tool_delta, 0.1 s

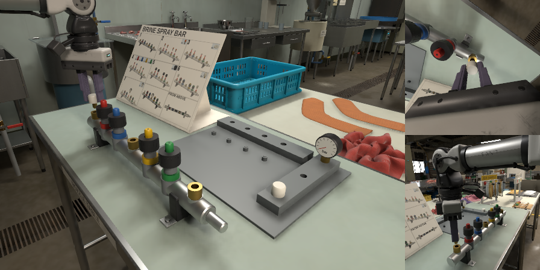R -283 228 674, -1 100 -1, -99 0 13, 25. Base. Camera 351, 0 45 89, 100 -1 0

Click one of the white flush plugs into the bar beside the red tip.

R501499503500500500487 B500500500
